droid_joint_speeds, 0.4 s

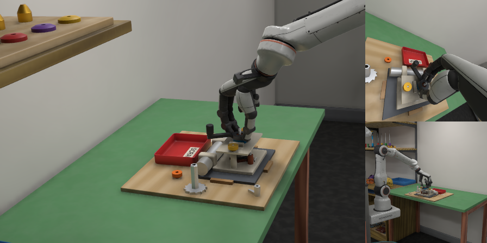R joints -7 -5 121 -48 42 45, 585 1 111, 2 -6 -100, 91 -40 4, 33, tips 21 39 176, 34 92 178, 9 93 178, -14 57 90, -30 56 81. Torso joints 324. Base. Camera -66 1254 659, 52 -78 -34, -84 -53 -6

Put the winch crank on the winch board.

[0.00, -0.04, -0.09, 0.06, 0.12, -0.16, 0.87, 0.000, 0.000, 0.000, -0.001, -0.003, 0.000, 0.000, -0.004, 0.001, 0.001, 0.002, -0.016, -0.001, 0.003, -0.011, 0.000, 0.000, 0.000, 0.000]
